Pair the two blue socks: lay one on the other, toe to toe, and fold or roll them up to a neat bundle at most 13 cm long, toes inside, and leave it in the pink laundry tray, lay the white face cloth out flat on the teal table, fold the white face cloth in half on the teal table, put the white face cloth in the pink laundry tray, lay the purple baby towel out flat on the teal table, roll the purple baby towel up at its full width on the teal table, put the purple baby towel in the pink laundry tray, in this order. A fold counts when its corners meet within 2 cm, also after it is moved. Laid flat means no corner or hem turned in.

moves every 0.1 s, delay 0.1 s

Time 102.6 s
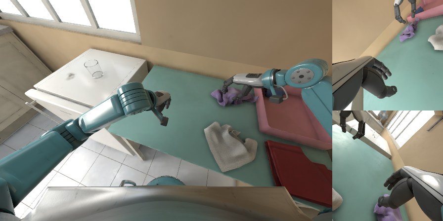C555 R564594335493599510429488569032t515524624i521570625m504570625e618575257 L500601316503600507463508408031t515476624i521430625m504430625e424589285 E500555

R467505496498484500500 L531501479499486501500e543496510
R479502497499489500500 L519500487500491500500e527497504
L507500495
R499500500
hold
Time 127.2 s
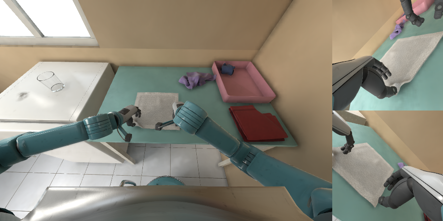C555 R509611314500600502501498600030t515524624i521569625m504570625e568602269 L458623320505598517469517407033t515477624i521429626m504429625e379576261 E500555

L493499491
L498489491
L503479491499499500500
L505480494495494501500
L505487497492489502500
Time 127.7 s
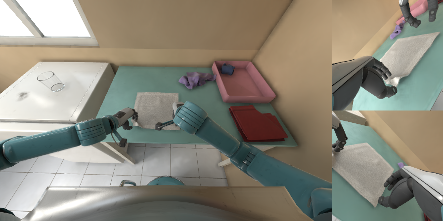C555 R509611314500600502501498600030t515524624i521569625m504570625e568602269 L457618315505599515471516406033t515477624i521429626m504429625e378574262 E500555

L504491499490487502500
L503492500490487502500
L502495500494492502500
L501498500498497501500
hold
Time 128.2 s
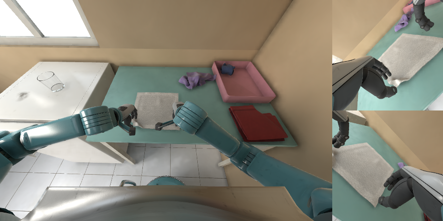C555 R509611314500600502501498600030t515524624i521569625m504570625e568602269 L458614314500600502489502401033t515477624i521429626m504429625e385577269 E500555

hold
L501501502498508501500
L501501503497516501500
L501501504496518501500
L501502504496518502500
